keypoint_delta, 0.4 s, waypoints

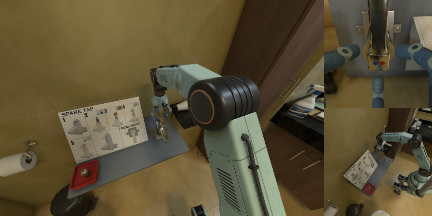R -12 452 496, 0 100 0, -98 0 18, 55, tips 0 -35 146, 30 18 146, -31 18 146. Camera 632, 0 63 78, 100 0 0

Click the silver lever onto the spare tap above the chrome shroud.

R525447438533501494465501506t500483500i516508500m485509500
